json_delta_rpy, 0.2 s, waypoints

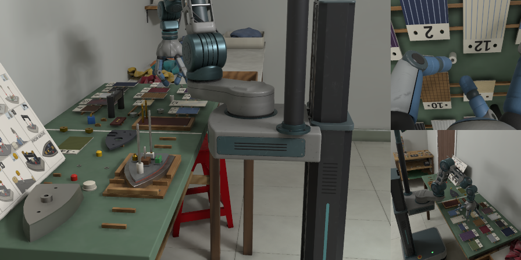R 376 -384 80, 0 1 -100, 73 68 0, 24, tips 0 -22 157, 124 0 138, 0 21 157, -124 0 138. Base. Camera -13 1470 493, 15 -94 -31, -99 -15 -2

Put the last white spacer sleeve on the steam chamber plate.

{"arm": {"position": {"x": -0.9, "y": -5.2, "z": -2.5}, "rotation": {"roll": -0.2, "pitch": -0.4, "yaw": -0.8}, "thumb": {"thumb_x": 0.0, "thumb_y": 0.5, "thumb_z": 0.0}, "index": {"index_x": 0.0, "index_y": 0.0, "index_z": 0.2}, "middle": {"middle_x": 0.0, "middle_y": 0.1, "middle_z": 0.0}, "ring": {"ring_x": -0.2, "ring_y": 0.0, "ring_z": -0.3}}}
